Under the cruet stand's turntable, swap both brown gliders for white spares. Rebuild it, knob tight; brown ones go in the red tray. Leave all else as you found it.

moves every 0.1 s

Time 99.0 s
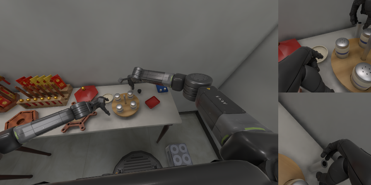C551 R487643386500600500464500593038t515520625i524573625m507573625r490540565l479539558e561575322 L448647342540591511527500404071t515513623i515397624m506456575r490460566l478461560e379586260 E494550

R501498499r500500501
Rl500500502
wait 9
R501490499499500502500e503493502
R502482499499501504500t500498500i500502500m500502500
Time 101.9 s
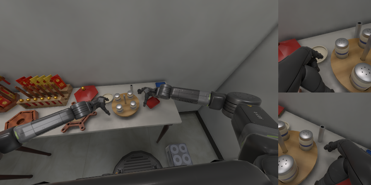C551 R507647359459591489473500596096t515488623i524604625m507606626r490540566l478539560e601584305 L448647342540591511527500404071t515513623i515397624m506456575r490460566l478461560e378586260 E494550

hold
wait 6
Ri499502499m499497500
Ri497502499m498476497
Ri494502499m498449480
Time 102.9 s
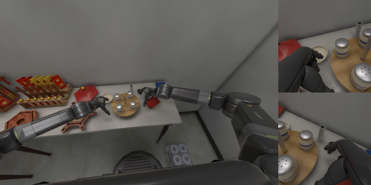C551 R507647359459591489473500596093t515488623i521603625m505590624r490540566l478539560e601583305 L448647342540591511527500404071t515513623i515397624m506456575r490460566l478461560e378586260 E494550

Ri493503499m500447461
Rm502465458
hold
hold
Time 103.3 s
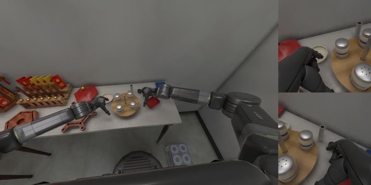C551 R507647359459591489473500596072t515488623i515605624m506544580r490540566l478539560e601583305 L448647342540591511527500404071t515513623i515397624m506456575r490460566l478461560e378586260 E494550

Rm500499493
hold
R498500498 L502501500
R493505497 L507505501
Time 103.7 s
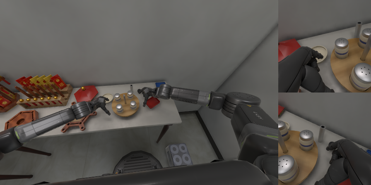C551 R506647358459591489473500596072t515488623i515606624m506544575r490540566l478539560e601584305 L449647342540591512527500404071t515513623i515397624m506456575r490460566l478461560e379586260 E494550

R489510496 L512509502
R489511496 L513511502
R489508496 L512509502
R489503496 L512503502
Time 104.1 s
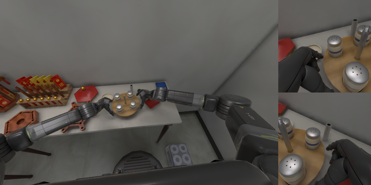C551 R501652357459591488473500596072t515488623i515606624m506544575r490540566l478539560e597588305 L454652343540591511527500404071t515513623i515397624m506456575r490460566l478461560e382591263 E494550

R488500496e492501504 L512499503
R489499496e493500504 L512499503
R490499496e493502503 L512499502i502498499
R489499495e493504502 L513498501
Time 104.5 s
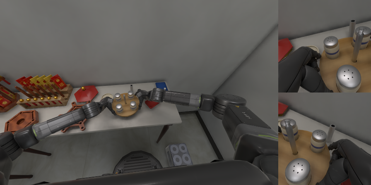C551 R498652356460591489474500596076t512485622i512609622m506544575r490540566l478539560e594589307 L457652345539591512529500404074t512514622i511394623m506456575r490460566l478461560e385593265 E494550

R489498495i503497502e493504501 L514498501t503498501i505499501
Rt505505502 Lt506497501i507500501
Rt508506503i506493504 Lt508496502i508502502
Rt509508504i507492504 Lt510495503i509505503
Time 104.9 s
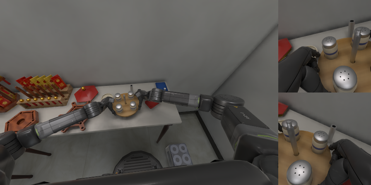C551 R497652356460591489474500597079t510483621i511610621m506544575r490540566l478539560e593589307 L458652345539591512529500404078t508516621i511389621m506456575r490460566l478461560e386594266 E494550

Rt510509504i507492504 L509497499501501499500t511494503i509507504
Rt511510504i508491504 Lt513493503i510508504
Rt512511504i508490504 Lt513492503i509509504
Rt512511504i508489504 Lt514492504i509510505
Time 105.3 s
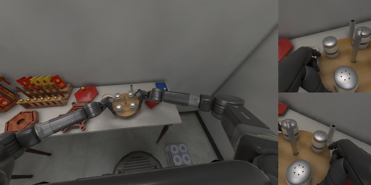C551 R497652356460591489474500597078t511483621i513610622m506544575r490540566l478539560e593589306 L457653345539591512530500404078t510516621i514390621m506456575r490460566l478461560e386594266 E494550

R492498495t512512505i507488505 Lt515491504i509511505
Rt512513505i507487505 Lt515490504i509512505
Rt513514505 Lt515489504i508513505
Rt514515505i507486505 Lt516488504i508513505
Rt514516505i507485505 Lt516487504i508514505
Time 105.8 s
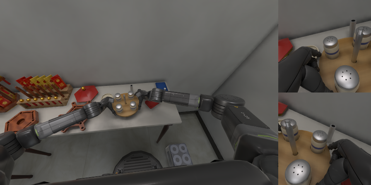C551 R498652356460591489474500597078t512483621i515609622m506544575r490540566l478539560e593589306 L457653345539591512530500404078t512516621i515390622m506456575r490460566l478461560e386594266 E494550

Rt515517505i507484505 Lt516486504i507515505
Rt515518505 Lt516485505i507516506
Rt515519505i507483505 Lt517485505i507517506
R490495494 L513494500t517484505
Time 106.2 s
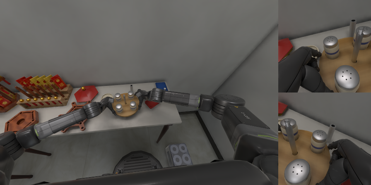C551 R498653356461591489474500597077t514484621i515609622m506544575r490540566l478539560e593589306 L457653345538592512530500404078t513516621i515391622m506456575r490460566l478461560e386594266 E494550

R490491494t515520505i506482505 L513490500t518483505i507518506
R490483495t515521505 L513483499t518482506i507518506
R490474495 L513474499t518481506i507518506
R490468494t516522505 L514468499t518480506i507519506e497489509
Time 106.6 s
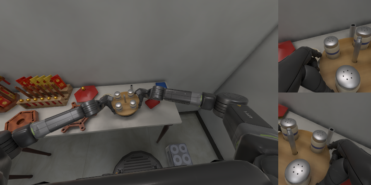C551 R498647356461591489474500597077t513484622i515609622m506544575r490540566l478539560e595587307 L457646345538592512529501404077t514516621i515392623m506456575r490460566l478461560e385592265 E494550

R490465494t516523505 L514465499t518479506
R490463495 L514463499t518478506i506520506
R490462495t517524505e500483508 L513463499t519478506
R490463494 L513464499t519477506i507521506
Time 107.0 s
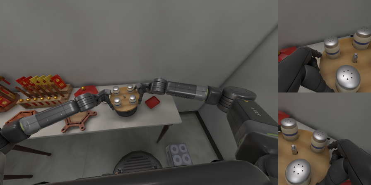C551 R498633356461591489474500597076t513485622i515609622m506544575r490540566l478539560e597581309 L457633345538591513530501405077t514516621i515392623m506456575r490460566l478461560e382586267 E494550

R490463494t518525505 L514464499t519476505
R490464494 L514465499t519475505i507522506
R490465494 L514465499
R492469494t519524506 L515470498e502489512
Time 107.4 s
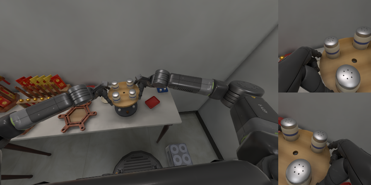C551 R498620356461591489474500597076t512485622i515610622m506544575r490540566l478539560e598574310 L457620345538591513530501404076t514515622i515392623m506456575r490460566l478461560e381581269 E494550

R495475492 L519475497t519475504i506523506
R502480490t521523505 L525481496i506524506
R511484488t521524506 L534485493t520475504
R519490486t522524505e522491487 L543490491t520474505i506526507
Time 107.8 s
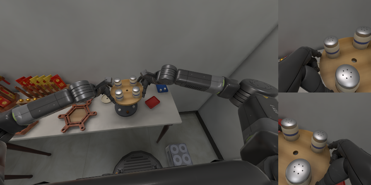C551 R505614354461591489474500597076t513486622i515610622m506544575r490540566l478539560e604570308 L464614343538592512529501404075t514514622i515392623m506456575r490460566l478461560e383579274 E494550

R526496484 L550496489
R530500483t522525505i507481506 L554501488t521474505i507527507
R531504483 L554505488
R531507483t522525505 L554507487t522473505i507527507e539517525
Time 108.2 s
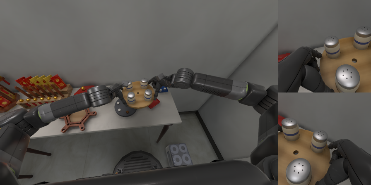C551 R523616350461591489474500597075t513487622i515611621m506544575r490540566l478539560e617567297 L481616339538592513530501404074t514514622i515393623m506456575r490460566l478461560e394586284 E494550

R529509483t522525504 L554510487t522473504i507527506e540516523
R528511483t523526504 L552511488e541517519
R527513483 L552513488e543518516
R526514484i508480506 L551514488i507527506e543517513
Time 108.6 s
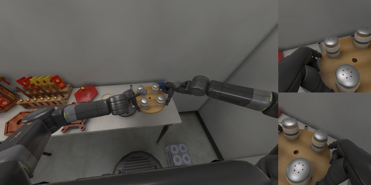C551 R540623346461591489474501597075t513487623i514611621m506544575r490540566l478539560e627564284 L499623335538592512529501404073t515513623i515394623m506456575r490460566l478461560e409593291 E494550

R525516484 L550515488e543517510
R524518484 L549517488e543517507
R522519485 L548518489e541516504
R521521486 L547520489e541515501
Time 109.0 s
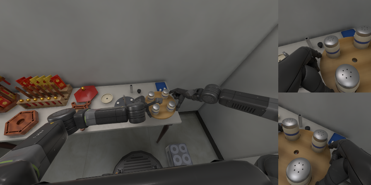C551 R556633342461591489474501597075t514487623i514612621m506544575r490540566l478539560e633561273 L515633331538592512529501404073t515513623i515394623m506456575r490460566l478461560e424600293 E494550

R520523486t522525504 L545522489t522473504e540515499
R518525487i509479507 L543524490t522474504i507528506e538514497
R516528488 L541526491e535513494
R513530490 L537527492t522474504e531512492
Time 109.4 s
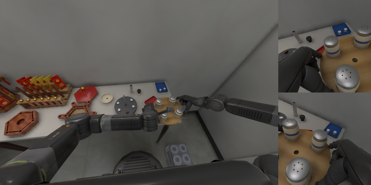C551 R569645338461591489474501596075t514487623i514612621m506544575r490540566l478539560e634560267 L528646328538592512529501404073t514514622i515395624m506456575r490460566l478461560e437606292 E494550

R507531492 L529528493t522474504e524512491
R502529494 L520525494e517510492
R497523496 L513519496e510507494
R494517498 L509513497t521475504i507526505
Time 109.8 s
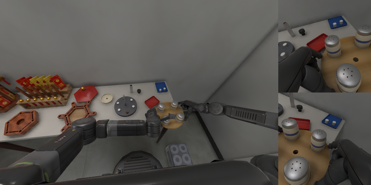C551 R574656337460591489473501596075t517487623i516611621m506544575r490540566l478539560e633564268 L532657326538592513529501404072t517513623i516397625m506456575r490460566l478461560e441610288 E494550

R492512498i508480506 L506508498t519475504
R492507498t518525504i507480506 L506503498t517476504i506524505
Rt516525504 L507499498i505522504
Rt514524504 Lt514478503i504521504
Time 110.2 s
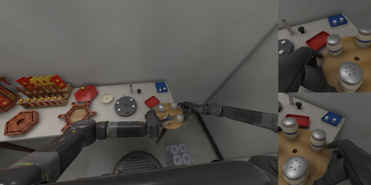C551 R576660338460591489473500596074t519488623i517611622m506544575r490540566l478539560e633567269 L531660326538591513529501404069t521511624i518398625m506456575r490460566l478461560e441611287 E494550

Ri505480506 Lt513479503
Rt513524504 Lt511479504i503520504
R491498497t512524504 L507497499t510480504i503519504
R501497500i504480506 L496496496t509481504i503518504
R515496504t511523504 L482494492i503517504
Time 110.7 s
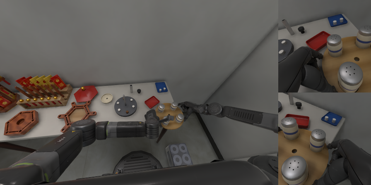C551 R577659338460591489473500596068t520492624i518607624m506544575r490540566l478539560e633567268 L530659326539591513528501404063t521507625i518402626m506456575r490460566l478461560e440611287 E494550

R516489505t509519503i503485504 L480488492t507485502i502512502e478496500
R510481504t503508501 L486483496t504496500i502501500e486493504
R505483503500500500500t499498500i496509498 L493486498t491513497i497485496e494495504
Rt489483497i494513496 L497494499t488518496i496479495
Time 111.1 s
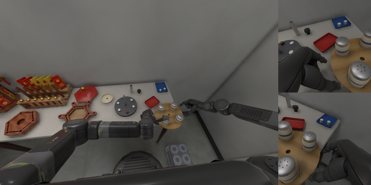C551 R582654340459591488472500596046t528508627i521594627m506544575r490540566l478539560e634565266 L525654324540591512528501404046t527496627i520414629m506456575r490460566l478461560e433610287 E494550

Rt488481496 Lt488515497i495481495
Rt490485496i497505498 Lt494509498
Li499494498
hold
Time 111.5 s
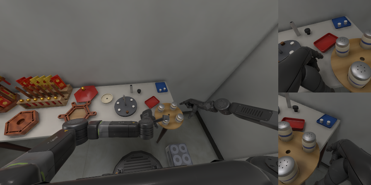C551 R582654340459591488472500596069t516489623i515604624m506544575r490540566l478539560e634565266 L525654323540591512528501404071t515512623i515396624m506456575r490460566l478461560e433610287 E494550

Rt499498499
R497498500t500499500 L498500500
hold
L498499500
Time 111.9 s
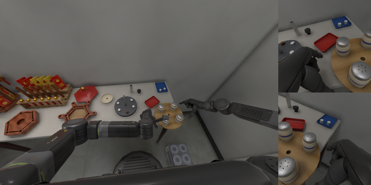C551 R582654340459591488472500596072t515487623i515605624m506544575r490540566l478539560e634565266 L524654324540591512528501404072t515512623i515394624m506456575r490460566l478461560e433610287 E494550

hold
L499499500
R499496500t500504501i500496501 L498497500500501500500
R498488501500499499500t500509501i500491501 L494490501500503501500
R495478501501498497500t500511501i500488501 L487483502499506502500
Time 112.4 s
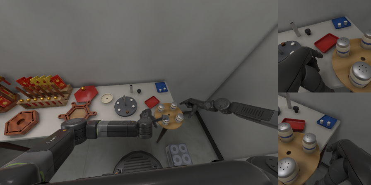C551 R582652340460591488472500596064t515492624i515600626m506544575r490540566l478539560e634564265 L523652324540591511526501403072t515512623i515394624m506456575r490460566l478461560e431609288 E494550

R489467501502497496500t499513500i500490500 L477476503499509503500
R481461500501496495500t499512500i500490500 L467472504499511505500e465474512
R471460500501495495500t500512500i500489500 L459470505499513506500e458468511
R462465499502495495500t500513500i500489500 L456470506499514506500e454465506
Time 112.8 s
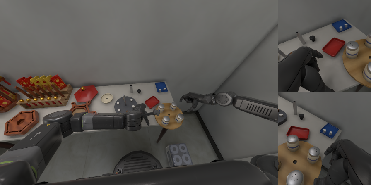C551 R574637340467594488466500594042t515507624i515585626m506544575r490540566l478539560e636558264 L510641325534594504510501401072t515512623i515394624m506456575r490460566l478461560e416598292 E494550

R455474498502495495500t500512500i500489500 L455472506500514506500e454464499
R449482498502495494500t500510500i500488500 L455472506500515507500e455462495
R446490498502495495500t500508500i500494500 L455474506500515507500e457462490
R445496498502496495500t500502500i500495500 L454474506500514506500e457461485
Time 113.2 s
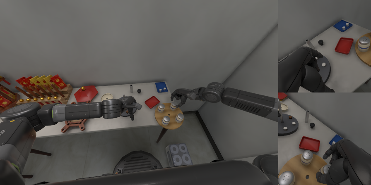C551 R554629339475596489459500591022t515521624i515572626m506544574r490540566l478539560e633562272 L491630327525597498489500401072t515512623i515394624m506456575r490460566l478461560e397582289 E494550

R445501497502496495500t500502500 L453475506501514506500e460462480
R445504496503496495500t500499500i500497500 L453476505501514506500
R446507496503496495500i500499500e469523540 L453476505502514506500
R446510496503496495500t500502500 L452477505502515506500
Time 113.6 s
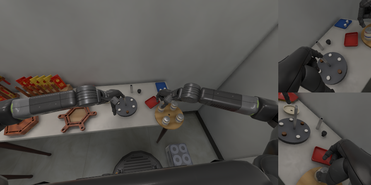C551 R531631338483598491454500589020t515521624i515570626m506544574r490540566l478539560e622573288 L470619329516599495468500405072t515512623i515394624m506456575r490460566l478461560e381567279 E494550

R447512497503496494500 L452479505502515506500
R448514496503496494500 L452481505503514506500
R447515496503496495500 L451483505503514506500
R449517497503496495500e451521526 L453487505503513505500
